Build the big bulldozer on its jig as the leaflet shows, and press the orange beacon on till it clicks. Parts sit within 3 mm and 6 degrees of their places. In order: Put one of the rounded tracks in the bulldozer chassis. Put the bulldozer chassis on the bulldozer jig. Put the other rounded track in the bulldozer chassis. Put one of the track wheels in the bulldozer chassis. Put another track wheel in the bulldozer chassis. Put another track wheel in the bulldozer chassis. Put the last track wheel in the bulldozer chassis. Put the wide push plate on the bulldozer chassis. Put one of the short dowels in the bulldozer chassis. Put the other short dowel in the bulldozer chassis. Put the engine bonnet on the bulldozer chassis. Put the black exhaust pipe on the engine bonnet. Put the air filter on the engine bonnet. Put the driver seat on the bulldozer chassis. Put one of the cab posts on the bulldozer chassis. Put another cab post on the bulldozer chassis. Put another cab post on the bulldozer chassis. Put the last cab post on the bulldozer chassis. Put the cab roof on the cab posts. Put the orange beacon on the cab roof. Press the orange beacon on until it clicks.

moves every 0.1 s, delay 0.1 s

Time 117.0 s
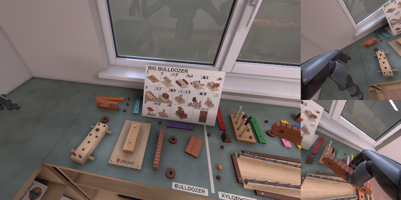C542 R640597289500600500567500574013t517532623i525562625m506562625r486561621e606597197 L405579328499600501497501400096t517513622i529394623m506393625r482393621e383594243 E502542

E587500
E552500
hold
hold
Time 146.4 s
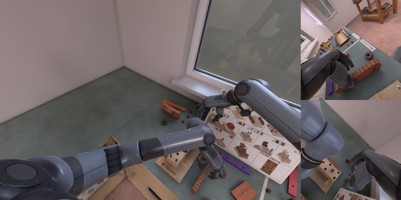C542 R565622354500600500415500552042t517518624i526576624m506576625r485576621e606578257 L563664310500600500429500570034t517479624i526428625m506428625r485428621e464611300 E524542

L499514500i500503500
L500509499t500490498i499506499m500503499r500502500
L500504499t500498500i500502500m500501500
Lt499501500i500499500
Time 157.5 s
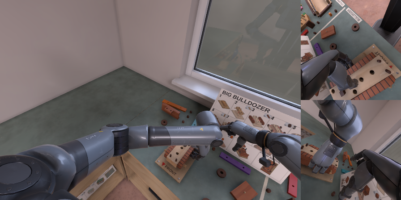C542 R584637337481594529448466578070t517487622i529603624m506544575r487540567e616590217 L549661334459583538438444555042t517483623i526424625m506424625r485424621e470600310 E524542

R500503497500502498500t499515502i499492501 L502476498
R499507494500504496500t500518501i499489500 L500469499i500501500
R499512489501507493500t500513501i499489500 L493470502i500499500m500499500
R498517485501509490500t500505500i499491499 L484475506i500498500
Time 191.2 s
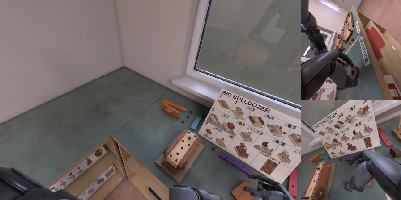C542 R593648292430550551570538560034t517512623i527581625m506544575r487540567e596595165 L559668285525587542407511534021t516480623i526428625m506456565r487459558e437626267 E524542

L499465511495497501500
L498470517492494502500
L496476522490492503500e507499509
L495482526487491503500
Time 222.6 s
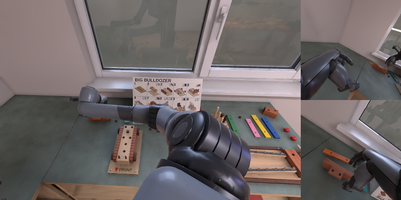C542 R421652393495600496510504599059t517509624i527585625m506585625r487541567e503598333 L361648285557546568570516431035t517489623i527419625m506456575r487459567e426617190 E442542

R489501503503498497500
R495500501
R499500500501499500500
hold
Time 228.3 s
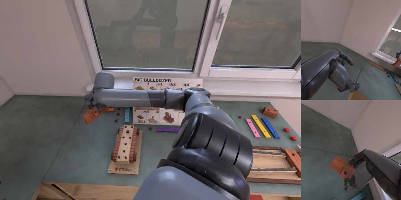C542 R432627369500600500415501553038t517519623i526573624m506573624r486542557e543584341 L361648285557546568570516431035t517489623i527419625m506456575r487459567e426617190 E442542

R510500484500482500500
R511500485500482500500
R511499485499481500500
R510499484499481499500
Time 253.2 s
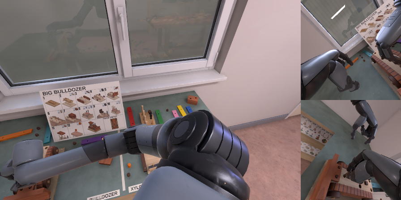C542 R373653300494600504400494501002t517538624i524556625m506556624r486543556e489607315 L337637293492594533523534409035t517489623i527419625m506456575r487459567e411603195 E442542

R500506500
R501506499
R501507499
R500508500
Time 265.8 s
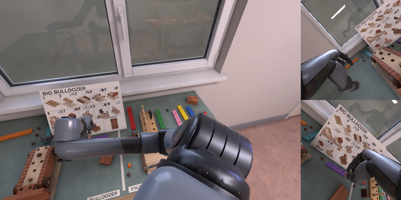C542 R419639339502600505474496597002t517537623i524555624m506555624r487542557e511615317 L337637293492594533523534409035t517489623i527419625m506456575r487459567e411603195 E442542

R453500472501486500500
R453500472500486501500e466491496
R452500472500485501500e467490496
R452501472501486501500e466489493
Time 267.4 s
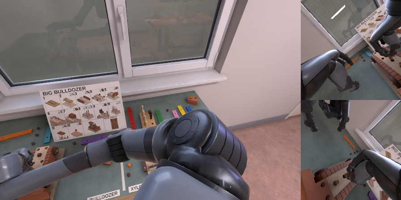C542 R370652309498600507431493572002t517537623i524555624m506555624r486543556e477604308 L337637293492594533523534409035t517489623i527419625m506456575r487459567e411603195 E442542

hold
hold
R500502501499500499500
R500505501498500498500
R500506501
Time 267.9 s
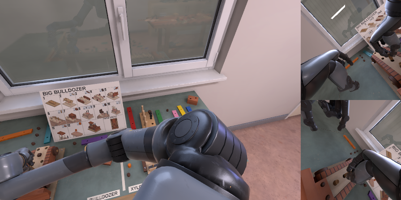C542 R370653310499600506431495572002t517537623i524555624m506555624r486543556e477604307 L337637293492594533523534409035t517489623i527419625m506456575r487459567e411603195 E442542

R500506501
R501507500
R501506499
hold
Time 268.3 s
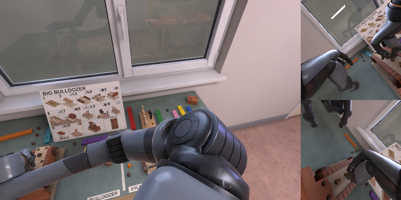C542 R370656310500600506431496572002t517537623i524555624m506555624r486543556e477604307 L337637293492594533523534409035t517489623i527419625m506456575r487459567e411603195 E442542

R500501500
hold
hold
hold
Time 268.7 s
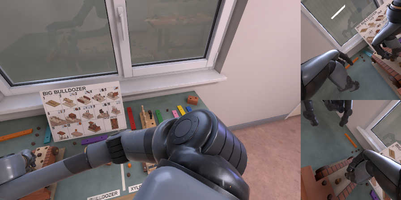C542 R370656310500600506431496572002t517537623i524555624m506555624r486543556e477604307 L337637293492594533523534409035t517489623i527419625m506456575r487459567e411603195 E442542

R500503500
R500506500
R500507500
R500506500
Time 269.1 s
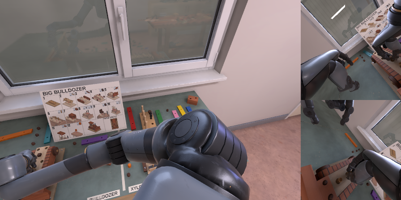C542 R370658310500600506431496572002t517537623i524555624m506555624r486543556e477604306 L337637293492594533523534409035t517489623i527419625m506456575r487459567e411603195 E442542

R501504500
hold
hold
hold
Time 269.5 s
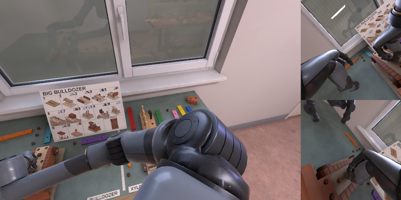C542 R370659310499600506431495572001t517537623i524555624m506555624r486543556e477605306 L337637293492594533523534409035t517489623i527419625m506456575r487459567e411603195 E442542

hold
R500501500t501510497i500495498m500495497
Rt500503499i500499499m500498499
Rt500499500i500501500m500501500
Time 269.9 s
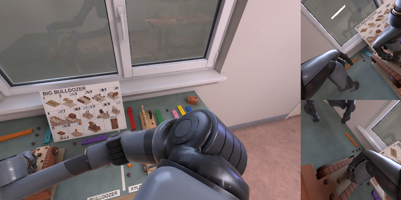C542 R370659310499600506431496572002t517537623i524555624m506556624r486543556e477605306 L337637293492594533523534409035t517489623i527419625m506456575r487459567e411603195 E442542

Rt500498500i500501500m500501500
Rt500498500i500502500m500502500
Rt500498500i500502500m500503500
Rt500496500i500504500m500504500
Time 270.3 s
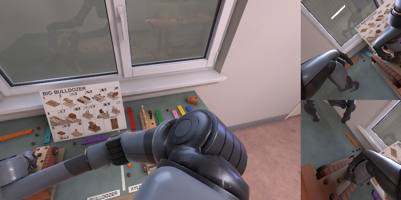C542 R370659310500600506431496572007t517534623i524558624m506558624r486543556e477605306 L337637293492594533523534409035t517489623i527419625m506456575r487459567e411603195 E442542

Ri500504500m500504500
Rt500496500i500502500m500502500
Rt500497500
Rt500497500
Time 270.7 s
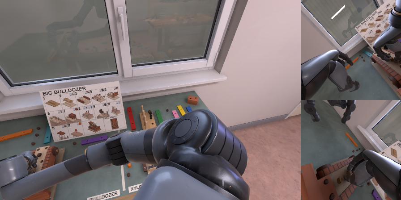C542 R370659310500600506431496572013t517531623i525561624m506561624r486543556e477605306 L337637293492594533523534409035t517489623i527419625m506456575r487459567e411603195 E442542

hold
hold
hold
hold
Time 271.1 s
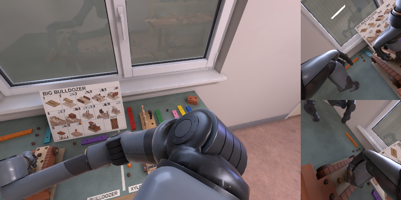C542 R370659310500600506431496572015t517530623i525561624m506561624r486543556e477605306 L337637293492594533523534409035t517489623i527419625m506456575r487459567e411603195 E442542

Rt500500501
hold
Rt500501500
R500500500t500497500i500505500m500504500r500499502 L500499500
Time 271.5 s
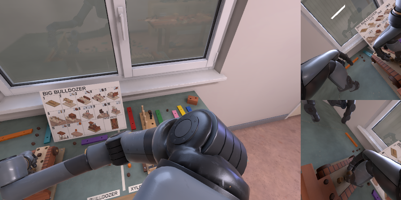C542 R370659310500600506431496572014t517530623i525561624m506561624r486543556e477605306 L337637293492594533523534409035t517489623i527419625m506456575r487459567e411603195 E442542

R500495500t500494500i501506500m500506500r500499505 L500495500
R500487500t500493500r500499505 L500490500
R500480500t500498500r500499505 L501483500
R501477501t500501500r500499505 L501479500
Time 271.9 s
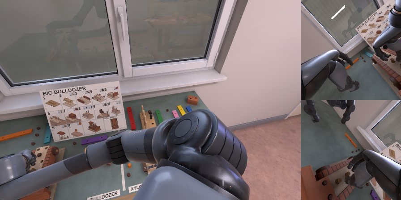C542 R370654310499600506431496572026t517524623i525566624m506567624r487542562e477604307 L337633293492594533523534409035t517489623i527419625m506456575r487459567e410603195 E442542

R507477506r500499505 L500482500
R513480512499500500500 L500488500
R522482520e520502522 L500494501
R530483526499500499500
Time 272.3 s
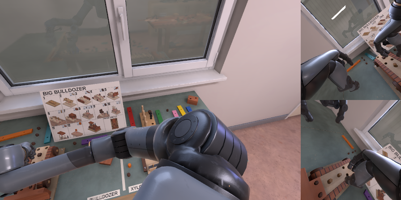C542 R376645315499600505431496572024t517526623i525567624m506567624r487541566e483604313 L337627293492594533523534409035t517489623i527419625m506456575r487459567e409602195 E442542

R534483530 L501500500
R536483531499500500500
R536482531498500500500
R536482531
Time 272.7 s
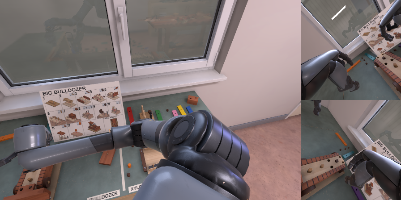C542 R391637328499600503431497572024t517526623i525567624m506567624r487541566e497606323 L337627293492594533523534409035t517489623i527419625m506456575r487459567e409602194 E442542

R536483531499500499500e533495520
R535483530499500499500
R530484527499500499500
R525487522499500499500
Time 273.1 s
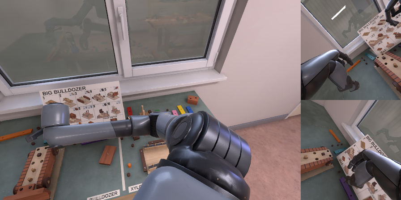C542 R406630341499600501431499572024t517526623i525567624m506567624r487541566e512604330 L337627292492594533523534409035t517489623i527419625m506456575r487459567e409602194 E442542

R518491516
R511495510
R505497504
hold
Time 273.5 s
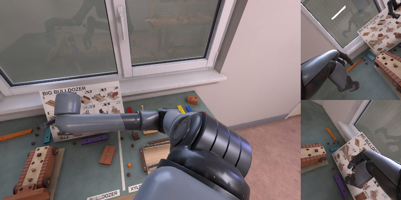C542 R411627346500600500430500572024t517526623i525567624m506567624r487541566e517603332 L337627293492594533523534409035t517489623i527419625m506456575r487459567e409602194 E442542

hold
hold
R500502500 L500502500
R500508500e501507501 L500507500e500507500
R500516500e501515501 L500515500e500516500
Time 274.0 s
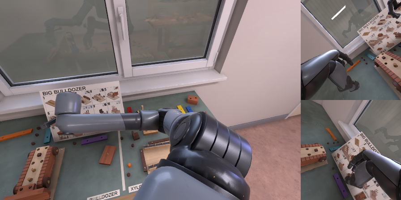C542 R411628346500600501431500572024t517526623i525567624m506567624r487541566e517603332 L337627293491594533523534409035t517489623i527419625m506456575r487459567e409602194 E442542

R500522500499500500500e501521500 L500522500e500521500
R500526500e501522499 L500527501e501522500
R500525500e501522499 L500525500e501521500
R500520500e500520500 L500520500e500520500
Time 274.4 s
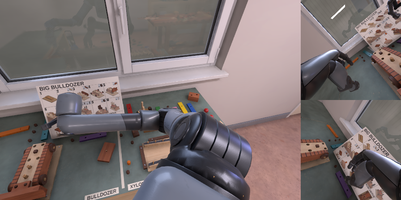C542 R412629346500600500431500572024t517526623i525567624m506567624r487541566e517603332 L337629293492594533523534409035t517489623i527419625m506456575r487459567e409602194 E442542

R500519500e500520500 L500518500e500520500
R500519500e500520500 L500519500e500520500
R500518500e500520500 L500518500e500520500
R500513500e499518501 L500514500e499519500
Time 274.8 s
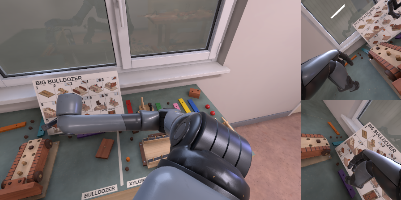C542 R411629346500600500431500572024t517526623i525567624m506567624r487541566e517603332 L337629293492594533523534409035t517489623i527419625m506456575r487459567e409602194 E442542

R500506499e499511501 Le499512499
hold
hold
hold
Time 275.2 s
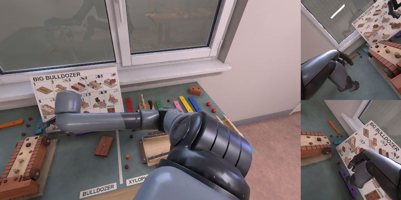C542 R411627346500600500431500572024t517526623i525567624m506567624r487541566e517602332 L337627293491594533523534409035t517489623i527419625m506456575r487459567e409602194 E442542

hold
R506501504500501500500t500497500i500504500m500503500
R513501508500503500500t500491500i501509500m500509500
R523500513500505500500t500486500i501514500m500514500 L501500500
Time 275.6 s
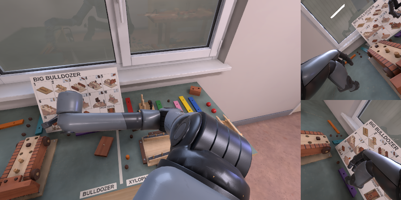C542 R414627347500600500432500573030t517524623i526570624m506570624r487541566e520602332 L337627293492594533523534409035t517489623i527419625m506456575r487459567e409602194 E442542

R532500518500506500500t500483500i502517500m500517500
R540499523500507500500t500486500i501514500m500514500
R546500526500508500500
R548500527500509500500
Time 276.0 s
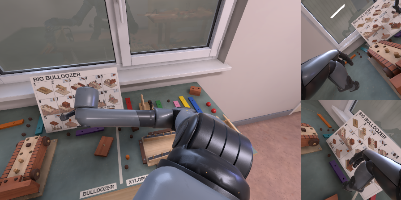C542 R431627357499600500440500580065t517507623i527588624m506588624r487541566e535602332 L337627293492594533523534409035t517489623i527419625m506456575r487459567e409602194 E442542

R548500528500509499500e540490496
R548500528501509499500e539489495
R548500528501510499500e537491491
R548500527500510500500e534492488
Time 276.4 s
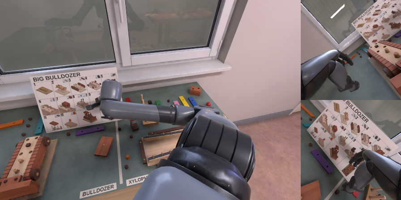C542 R452627369500600500452500588067t517505623i527588624m506589624r487541566e552598329 L337627293492594533523534409035t517489623i527419625m506456575r487459567e409602194 E442542

R547500527500509500500
R548500528500509499500
R548500528500509499500
R548500528500509499500
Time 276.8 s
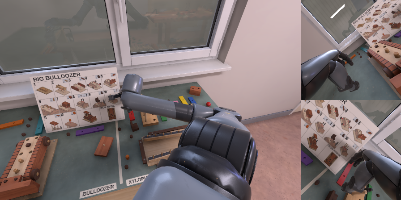C542 R473627382499600500465500594067t517505623i527588624m506589624r487541566e565595322 L337627293492594533523534409035t517489623i527419625m506456575r487459567e409602194 E442542

R547500528501510499500
R548500527501510499500e518494487
R548500527500509500500
R548500528500509500500
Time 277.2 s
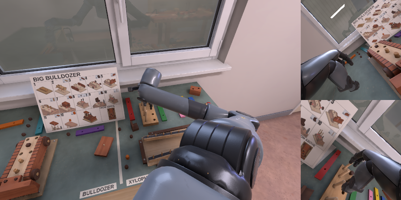C542 R495627394499600500479500598067t517505623i527588624m506589624r487541566e573593316 L337627293492594533523534409035t517489623i527419625m506456575r487459567e409602194 E442542

R548500528500509499500
R548500528501509499500
R548500528501510500500e507495495
R548500527500510500500
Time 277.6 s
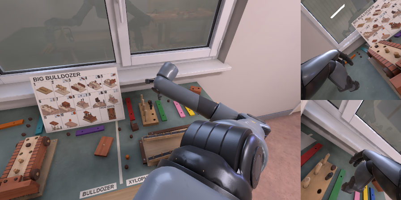C542 R516627406499600500493500600067t517505623i527588624m506589624r487541566e577592313 L337627293492594533523534409035t517489623i527419625m506456575r487459567e409602194 E442542

R548500527500509499500
R548500528501509499500
R548500528501509499500
R548500527500509500500
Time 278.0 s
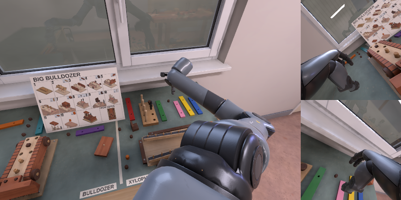C542 R537627419500600500507500600067t517505623i527588624m506589624r487541566e577590314 L337627293492594533523534409035t517489623i527419625m506456575r487459567e409602194 E442542

R548499528500510500500e498492509
R547500528501510499500e497490512
R547503528501509499500
R547509527501509500500
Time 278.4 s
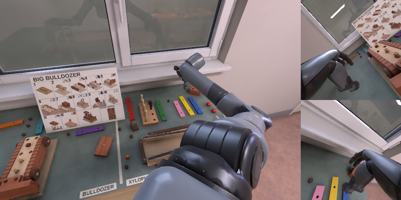C542 R558628431500600500521501598067t517505623i527588624m506589624r487541566e575586319 L337627293492594533523534409035t517489623i527419625m506456575r487459567e409602194 E442542

R544514525501509499500
R537519521501507499500
R529520518501505499500
R519517512501504499500
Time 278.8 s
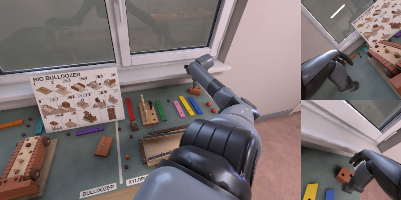C542 R575636441500600500531500595067t517505623i527588624m506589624r487541566e568585327 L337627293491594533523534409035t517489623i527419625m506456575r487459567e409602194 E442542

R511512507
hold
R501501500
R500500500500501500500
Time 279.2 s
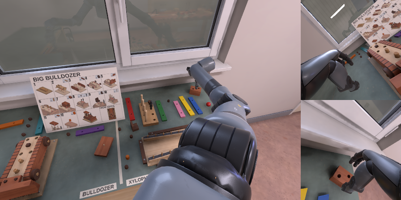C542 R578639442500600500533500594067t517505623i527588624m506589624r487541566e566585329 L337627293492594533523534409035t517489623i527419625m506456575r487459567e409602194 E442542

hold
hold
hold
hold
hold
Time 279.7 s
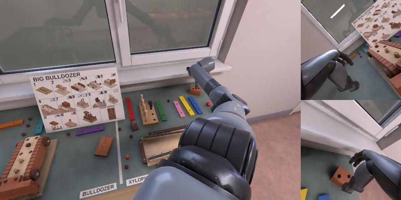C542 R578639443500600500534500594067t517505623i527588624m506589624r487541566e565585329 L337627293492594533523534409035t517489623i527419625m506456575r487459567e409602194 E442542

hold
R500506499
R499512499
R499518500
R499522500
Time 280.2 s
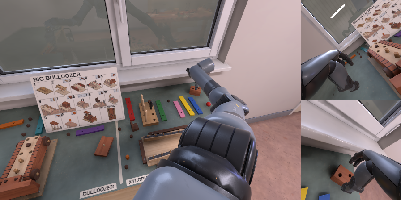C542 R578642442500600500534500594067t517505623i527588624m506589624r487541566e564586330 L337627293492594533523534409035t517489623i527419625m506456575r487459567e409602194 E442542

R499521499
R500518500t500502500i500497500m500497500
R501514500t500505500m500498500
R500509500t500502500
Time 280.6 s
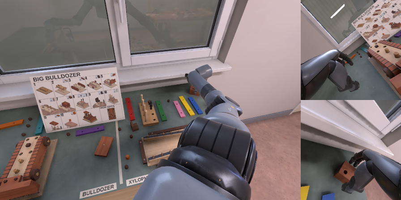C542 R578651442500600500534500594065t517506623i527587624m506588624r487541566e560589331 L337627293492594533523534409035t517489623i527419625m506456575r487459567e409602194 E442542

R500505499m500499500
hold
hold
Rt500503500i500496500m500498500
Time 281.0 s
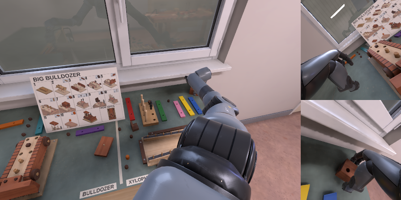C542 R578653442500600500534500594062t517508623i527586624m506586624r487541566e559589331 L337627293492594533523534409035t517489623i527419625m506456575r487459567e409602194 E442542

Rt500505500i499494500m500495500
Rt500505500
Rt500505500i499495500m500495500
Rt500504500i500500501m500495500
Rt500504500i500501500m500495500
